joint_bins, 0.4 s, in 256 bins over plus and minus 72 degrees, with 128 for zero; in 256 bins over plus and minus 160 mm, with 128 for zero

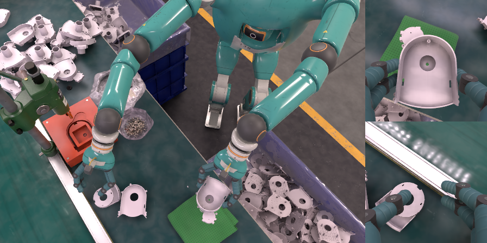R joints 91 59 -31 50 -132 64 -79, 793 -479 56, 60 -21 -77, -13 -98 16, 41, tips 0 -29 145, 12 29 147, -12 29 146. L joints 133 13 -100 29 -75 52 -71, 763 -118 98, 52 -26 -82, -45 -89 0, 71, tips 0 46 146, 12 -42 147, -12 -42 147. Torso joints 317. Camera 1014 -186 958, -48 -6 -88, -14 99 2

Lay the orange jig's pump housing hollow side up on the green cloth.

128 128 128 128 128 128 128 63 128 132 128 128 124 128 128 124 128 125 129 128 129 127 125 128 113 128 128 128 128 128 128 128 128 128 128
